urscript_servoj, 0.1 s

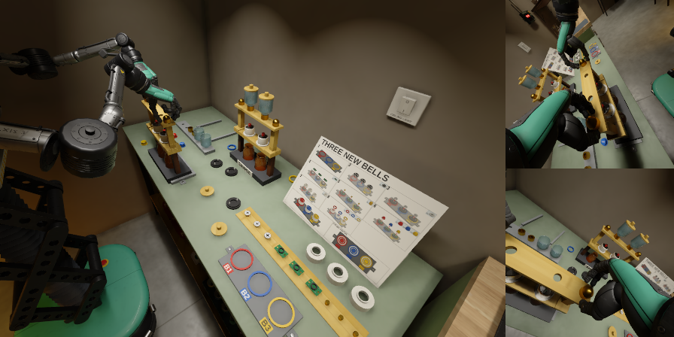R joints 66 22 -67 99 33 -91 66, 521 -5 1051, 0 0 -100, 100 -3 0, 34, tips 15 22 124, 24 70 125, 6 71 125, -9 39 63, -21 40 58. L joints 55 47 -42 83 93 -83 -55, 518 225 1050, 1 1 -100, -19 98 0, 33, tips 15 -23 124, 24 -71 125, 6 -71 125, -10 -41 62, -21 -39 57. Torso joints 361. Base. Camera 305 -808 1443, 48 61 -62, 80 -59 4
servoj([1.1445, 0.3899, -1.1731, 1.7350, 0.5693, -1.5838, 1.1548]) # right
rq_move(165) # right
set_thumb([0.015, 0.022, 0.124]) # right
set_index([0.024, 0.070, 0.125]) # right
set_middle([0.006, 0.071, 0.125]) # right
set_ring([-0.009, 0.039, 0.063]) # right
set_little([-0.021, 0.040, 0.058]) # right
servoj([0.9591, 0.8228, -0.7259, 1.4441, 1.6221, -1.4547, -0.9649]) # left
rq_move(169) # left
set_thumb([0.015, -0.023, 0.124]) # left
set_index([0.024, -0.071, 0.125]) # left
set_middle([0.006, -0.071, 0.125]) # left
set_ring([-0.010, -0.041, 0.062]) # left
set_little([-0.021, -0.039, 0.057]) # left
set_torso([0.361])
set_base([0.000, 0.000, 0.0000])

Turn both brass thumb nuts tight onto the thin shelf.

servoj([1.1400, 0.4886, -1.1457, 1.7564, 0.7482, -1.3532, 0.7712]) # right
rq_move(168) # right
set_ring([-0.009, 0.039, 0.064]) # right
set_little([-0.021, 0.040, 0.059]) # right
servoj([0.8870, 0.9389, -0.7292, 1.6486, 1.4824, -1.2465, -0.5216]) # left
set_index([0.024, -0.070, 0.125]) # left
set_ring([-0.010, -0.041, 0.064]) # left
set_little([-0.022, -0.039, 0.059]) # left
